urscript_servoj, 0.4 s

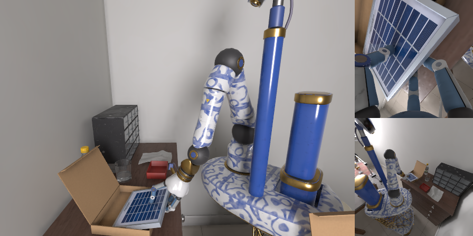R joints -90 26 -6 138 -101 20 -34, 188 380 33, 40 30 -87, -69 -53 -49, 25, tips 0 -48 146, 6 3 146, -6 2 145. Torso joints 524. Camera -245 762 512, 67 -71 -23, -73 -69 0
servoj([-1.5661, 0.4532, -0.0968, 2.4007, -1.7663, 0.3433, -0.5930])
rq_move(211)
set_thumb([0.000, -0.048, 0.146])
set_index([0.006, 0.003, 0.146])
set_middle([-0.006, 0.002, 0.145])
set_torso([0.524])

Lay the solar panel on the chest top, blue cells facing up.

servoj([-1.5683, 0.4441, -0.1011, 2.4008, -1.7429, 0.3397, -0.6196])
rq_move(238)
set_thumb([0.000, -0.042, 0.146])
set_index([-0.002, -0.001, 0.142])
set_middle([0.001, -0.001, 0.141])
